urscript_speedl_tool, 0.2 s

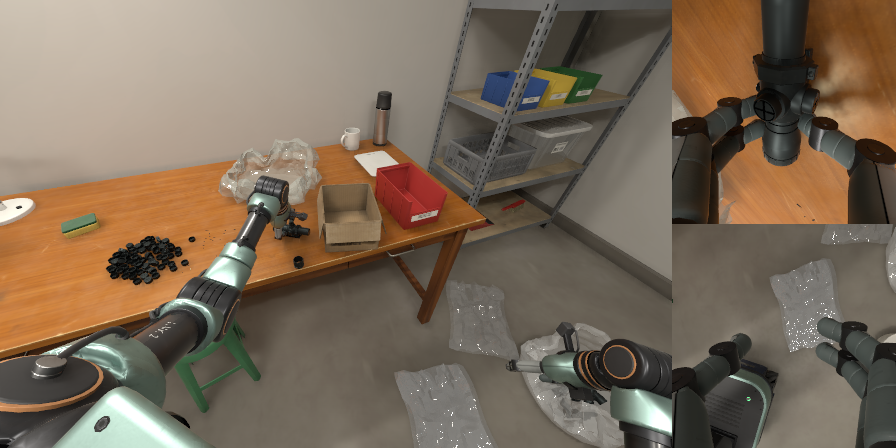R 424 628 245, -8 93 37, 99 12 -10, 54, tips 0 -36 146, 12 35 147, -12 35 147. L -169 591 678, -3 90 43, -25 41 -88, 23, tips 0 18 144, 12 -22 146, -12 -22 146. Head 25 40. Camera 1373, 0 65 76, 100 0 0

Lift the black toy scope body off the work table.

speedl(in_tool([0.000, 0.000, 0.000, 0.00, 0.00, 0.00]), a=5) # right
rq_move(146) # right
set_thumb([0.000, 0.000, 0.000]) # right
set_index([0.000, 0.000, 0.000]) # right
set_middle([0.000, 0.000, 0.000]) # right
speedl(in_tool([0.000, 0.000, 0.000, 0.00, 0.00, 0.00]), a=5) # left
rq_move(239) # left
set_thumb([0.000, 0.000, 0.000]) # left
set_index([0.000, 0.005, -0.004]) # left
set_middle([0.000, 0.005, -0.003]) # left
set_head([0.00, 0.00])
